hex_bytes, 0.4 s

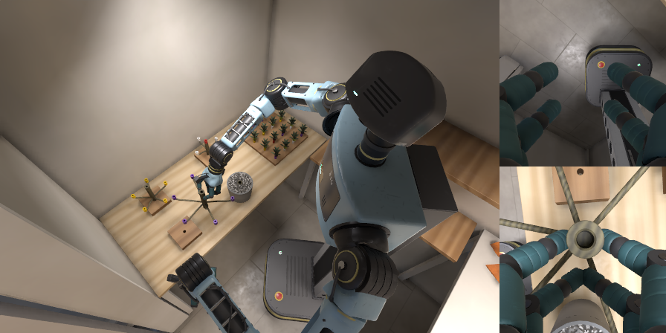R -170 1001 536, -33 91 -27, -65 -1 76, 15, tips 19 -15 130, 19 17 131, -19 5 128, -19 -5 128. L -127 907 155, 0 100 0, 10 0 100, 39, tips 19 27 131, 19 -28 131, -19 -28 131, -19 28 131. Base. Camera 1201, 1 83 56, 100 -1 0

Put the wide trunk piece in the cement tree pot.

48B7CC4C09367FB574FE18008008008008008008008008008008008008008047FF800800800A64800800800800800800800800800800800800800800800
